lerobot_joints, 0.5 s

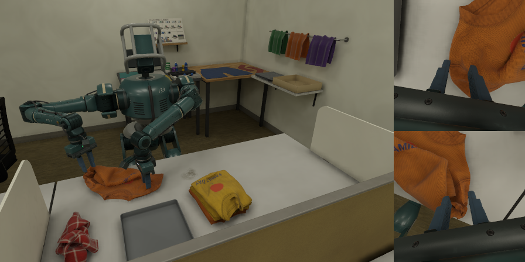R joints 97 85 -92 127 94 -85 4, 358 -326 106, 12 10 -99, 62 -79 -1, 30. L joints 104 -12 -118 61 -62 72 -16, 480 -105 50, 0 1 -100, -99 -16 0, 32. Torso joints 259. Base. Camera 1300 -179 706, -83 31 -46, 35 94 0
{"right_j1.pos": 97.3, "right_j2.pos": 84.6, "right_j3.pos": -91.8, "right_j4.pos": 127.1, "right_j5.pos": 93.5, "right_j6.pos": -84.7, "right_j7.pos": 4.4, "right_grip.pos": 28, "left_j1.pos": 103.5, "left_j2.pos": -12.2, "left_j3.pos": -117.6, "left_j4.pos": 60.6, "left_j5.pos": -62.2, "left_j6.pos": 72.0, "left_j7.pos": -15.6, "left_grip.pos": 29, "t1.pos": 259.0, "forward.pos": 0.0, "left.pos": 0.0, "turn_left.pos": 0.0}

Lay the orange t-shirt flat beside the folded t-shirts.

{"right_j1.pos": 98.4, "right_j2.pos": 71.1, "right_j3.pos": -97.0, "right_j4.pos": 117.4, "right_j5.pos": 92.1, "right_j6.pos": -88.1, "right_j7.pos": 14.4, "right_grip.pos": 25, "left_j1.pos": 102.1, "left_j2.pos": -13.2, "left_j3.pos": -118.0, "left_j4.pos": 58.8, "left_j5.pos": -62.7, "left_j6.pos": 71.7, "left_j7.pos": -16.6, "left_grip.pos": 29, "t1.pos": 259.3, "forward.pos": 0.0, "left.pos": 0.1, "turn_left.pos": 0.0}
